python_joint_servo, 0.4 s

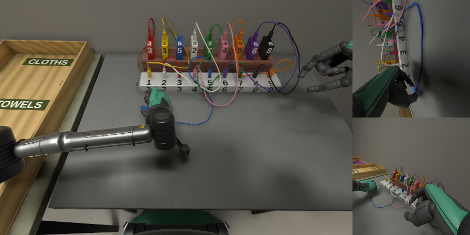R joints 83 105 -82 118 143 -40 -29, 424 -305 188, 3 58 -81, 91 32 27, 13, tips 15 27 125, 15 67 126, 7 43 74, -10 40 66, -21 39 60. L joints 57 32 -85 117 -9 -98 31, 475 96 16, 39 67 -63, -87 50 0, 8, tips 15 -30 124, 15 -63 125, 6 -44 74, -10 -40 66, -21 -39 59. Torso joints 225. Base. Head 0 48. Camera 140 0 462, 55 0 -83, 0 -100 0
right.servo_j([1.450, 1.835, -1.437, 2.067, 2.498, -0.690, -0.499])
right.gripper.move(0.013)
right.move_thumb(0.015, 0.027, 0.125)
right.move_index(0.015, 0.067, 0.126)
right.move_middle(0.007, 0.043, 0.074)
right.move_ring(-0.010, 0.040, 0.066)
right.move_little(-0.021, 0.039, 0.060)
left.servo_j([0.990, 0.551, -1.475, 2.036, -0.150, -1.709, 0.533])
left.gripper.move(0.008)
left.move_thumb(0.015, -0.030, 0.124)
left.move_index(0.015, -0.063, 0.125)
left.move_middle(0.006, -0.044, 0.074)
left.move_ring(-0.010, -0.040, 0.066)
left.move_little(-0.021, -0.039, 0.059)
torso.move(0.225)
base.move(0.000, 0.000, 0.000)
head.move(-0.001, 0.836)

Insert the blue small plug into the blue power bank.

right.servo_j([1.449, 1.833, -1.437, 2.066, 2.497, -0.690, -0.497])
right.move_index(0.015, 0.066, 0.126)
right.move_middle(0.006, 0.043, 0.074)
left.servo_j([0.981, 0.552, -1.483, 2.022, -0.160, -1.692, 0.541])
left.gripper.move(0.007)
left.move_thumb(0.015, -0.033, 0.124)
left.move_index(0.015, -0.063, 0.126)
left.move_middle(0.006, -0.043, 0.074)
head.move(-0.003, 0.833)
